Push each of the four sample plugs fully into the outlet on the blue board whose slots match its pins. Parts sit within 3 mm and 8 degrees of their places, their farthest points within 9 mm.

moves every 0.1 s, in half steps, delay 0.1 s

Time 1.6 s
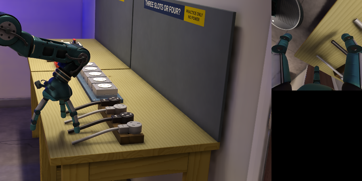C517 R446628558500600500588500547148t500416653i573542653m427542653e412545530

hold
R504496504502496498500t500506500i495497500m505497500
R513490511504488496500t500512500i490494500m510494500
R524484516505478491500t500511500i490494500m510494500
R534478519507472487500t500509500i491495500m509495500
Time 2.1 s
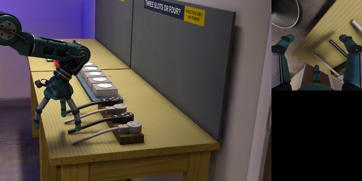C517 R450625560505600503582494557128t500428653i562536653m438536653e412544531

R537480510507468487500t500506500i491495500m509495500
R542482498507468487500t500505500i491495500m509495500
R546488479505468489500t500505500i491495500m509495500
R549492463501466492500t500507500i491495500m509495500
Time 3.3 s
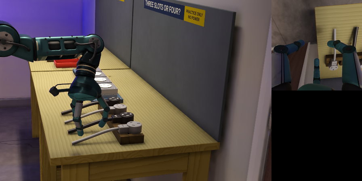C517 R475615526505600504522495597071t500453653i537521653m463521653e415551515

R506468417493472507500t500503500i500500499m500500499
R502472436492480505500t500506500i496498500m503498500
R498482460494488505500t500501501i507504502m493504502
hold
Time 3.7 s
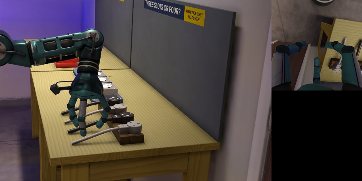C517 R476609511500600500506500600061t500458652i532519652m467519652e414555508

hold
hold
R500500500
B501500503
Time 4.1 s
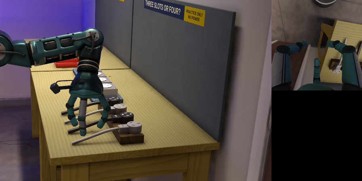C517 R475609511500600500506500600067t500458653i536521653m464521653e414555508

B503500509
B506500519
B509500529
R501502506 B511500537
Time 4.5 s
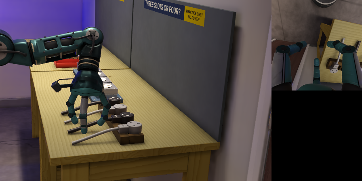C517 R476609519500600500501500600067t500458653i536521653m464521653e415555513

B514501546
B516501553
B518501559
R500500502 B520501565
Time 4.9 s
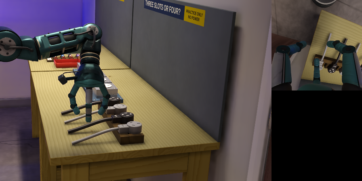C517 R473609548500600500483500599067t500458653i536521653m464521653e414555529

B522501571
R500500504500498500500 B523502575
B524502578
B525502579
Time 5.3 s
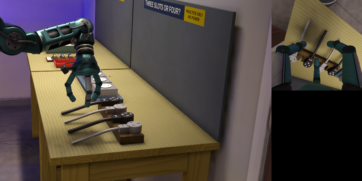C517 R463609580499600500462500593067t500458653i536521653m463521653e409555551

B525502579
B525502580
B524502579
B523502576
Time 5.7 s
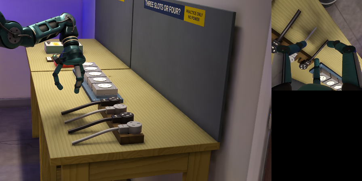C517 R441609617500600500439500579067t500458653i536521653m463521653e398555572

B522502572
B521502567
B520502562
B518501556
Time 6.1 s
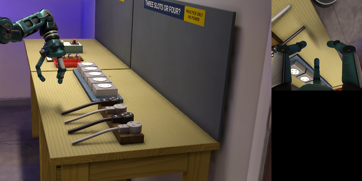C517 R421609639500600500425500567067t500458653i536521653m463521653e385555589

R502500498 B515501548
B512501541
B510501533
B508501525
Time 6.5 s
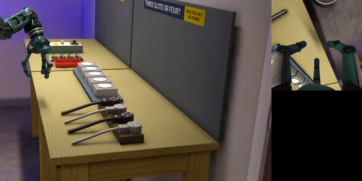C517 R405609651500600500417500556067t500458653i536521653m463521653e375555597

R502498498 B505501515
R504498498500502500500
B504501499
B512501494
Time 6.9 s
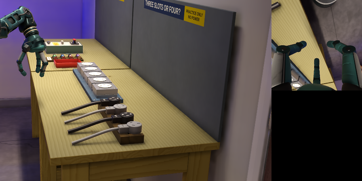C517 R402609654500600500417500555067t500458653i537521653m463521653e374555599

B523500487
R499506508 B532500478
B540499472
R503504508 B547499469
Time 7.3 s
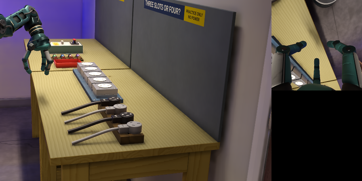C517 R408609664500600500419500559067t500458653i537521653m463521653e378555611

B553498466
B558498463
B563497461
B566497459
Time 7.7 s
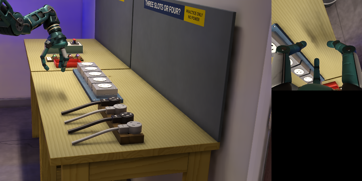C517 R425608684500600500426500567067t500458653i537521653m463521653e389555634

B568497459
B569497460
B569497460
B567497461
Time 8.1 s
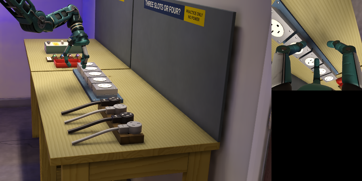C517 R451609707500600500436500576067t500458653i537521653m463521653e406555660

B563497464
B559497467
B554498471
B547498476
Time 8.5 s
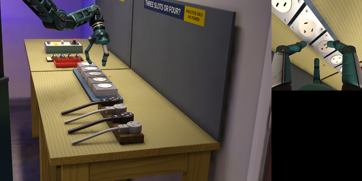C517 R471609723500600500443500583067t500458653i537521653m463521653e423555680

B540498479
R498498496 B532498483
B523499489
B513499495
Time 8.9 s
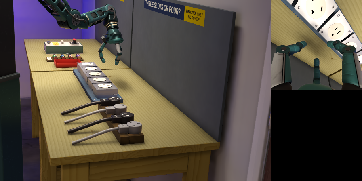C517 R482609729499600499448500585067t500458653i537521653m463521653e433555691

hold
R496496496
hold
hold
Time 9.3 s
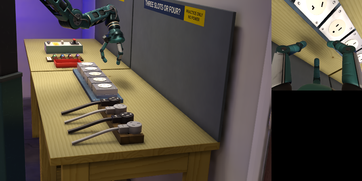C517 R482609729500600500448500585067t500458653i537521653m463521653e433555692

hold
hold
hold
hold
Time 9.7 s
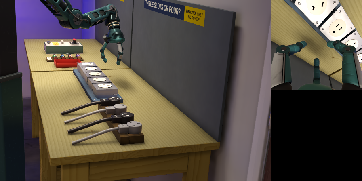C517 R482609730500600500448500585067t500458653i537521653m463521653e434555692

R499500494
R510508475500504500500
R521518452500506500500
R531526427502510498500
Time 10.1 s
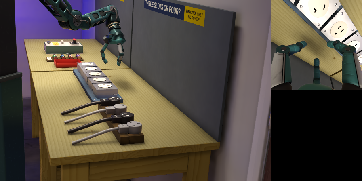C517 R485612722500600500451500587067t500458653i537521653m463521653e434557688

R533528406502512498500
R528524397500514500500
R522518395500516500500
R517514394500516498500
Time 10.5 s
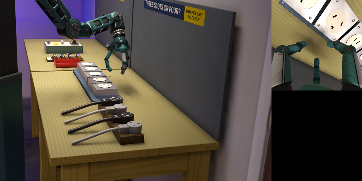C517 R491616700501600501461499592067t500458653i537521653m463521653e434566675

R513512394500516498500
R509508395500516500500
R507506393500516500500
R503504391500518500500
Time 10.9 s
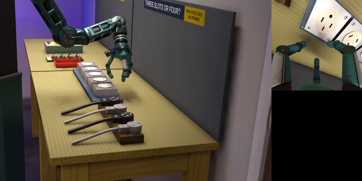C517 R493618679501600502471499596067t500458653i537521653m463521653e431572662

R497502392498518500500
R491502392498520500500
R489504393498520500500
R485504393498522502500
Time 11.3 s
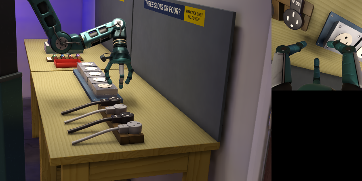C517 R492619655501600501485499599067t500458653i537521653m463521653e428576652

R483504395498522502500
R483504415498518500500
R488504437498514500500
R493502467
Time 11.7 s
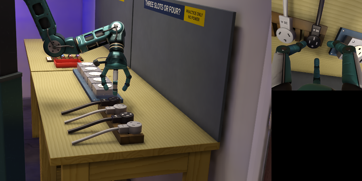C517 R489620635500600501500499600067t500458653i537521653m463521653e425577645

hold
hold
hold
hold
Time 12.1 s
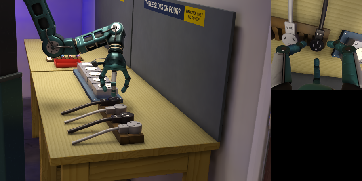C517 R488620635500600500500500600067t500458653i537521653m463521653e425578645

hold
R502520500
R502538502
R500546502
R500542500498500500500
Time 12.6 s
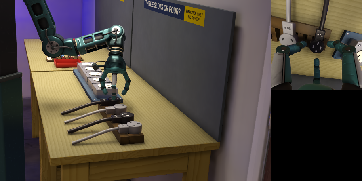C517 R489625635500600500500500600067t500458653i537521653m463521653e424578645

R500530500
R500518500
R498508500
hold
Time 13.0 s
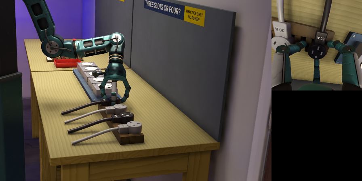C517 R489631635500600499500501600067t500458653i537521653m463521653e423578645

hold
Rt500503500i497498500m503498500
Rt500505500i495497500m505497500
Rt500505500
Rt500505500i495497500m505497500
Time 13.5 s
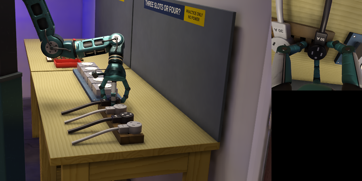C517 R489631635500600499500501600060t500461653i533519653m467519653e423578645

Rt500505500i495497500m505497500
Rt500506500i495497500m505497500
Rt500505500i495497500m505497500
Rt500506498i492496497m508496497
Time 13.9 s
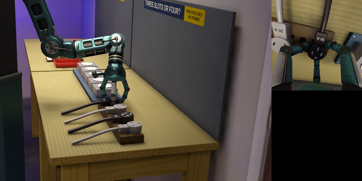C517 R489631635500600499500501600050t500467653i529517653m471517653e423578645

Rt500519493i476486489m524486489
Rt500530485i463479477m537479477
R500498500t500534482i460477472m541477472
R500488500t500533483
R500474500i460477473m540477473
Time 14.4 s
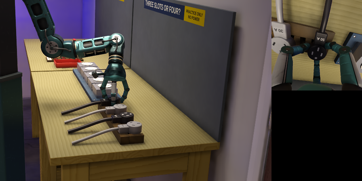C517 R489629635500600500500500600046t500469652i527516652m472516652e423578645

R500452500t500532484
R500436500
R500454500
hold
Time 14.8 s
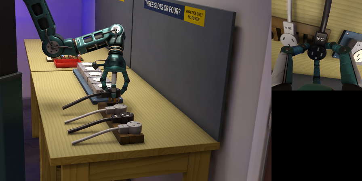C517 R489620635500600500500500600046t500469652i527516652m472516652e425577645

R500498500
hold
R504498500500502500500
R528492499504508500500
R556486500506516497500
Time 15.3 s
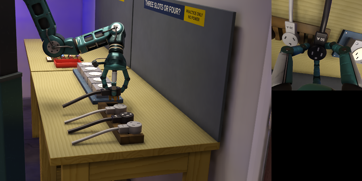C517 R490619635500600500501500600046t500469652i527516652m472516652e427576645

R584478500508524497500
R600474498512530497500
R604468498514534495500
R599466500514534495500
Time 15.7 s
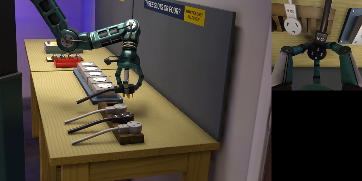C517 R512614635504600508524491597046t500469652i527516652m472516652e448565644

R585462506514534497500
R571462511514536497500
R558464516514536497500
R548466519514536497500
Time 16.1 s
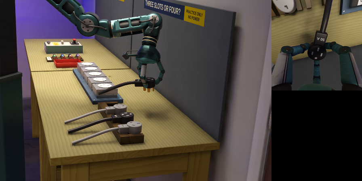C517 R527607637510598516545482587046t500469652i527516652m472516652e465548642

R537474524512536499500
R527482529512536499500
R516494535512536499500
R506506540512538499500
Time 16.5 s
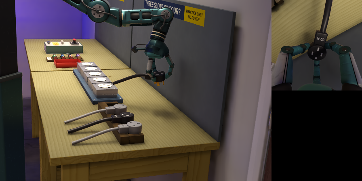C517 R535602644517596522569473567046t500469652i527516652m472516652e472537642

R498520544510538499500
R493528547510538499500
R487534550510536501500
R483538550510536501500i460478473m540478473
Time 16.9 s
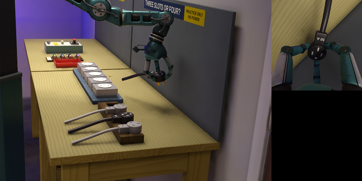C517 R535607653523595523583468545046t500469652i527516652m472516652e470540645

R479538552508538503500i460478473m540478473
R477536553508538503500i460478473m540478473
R475532553508536503500i460478473m540478474
R471530553511536505500i460478473m540478474
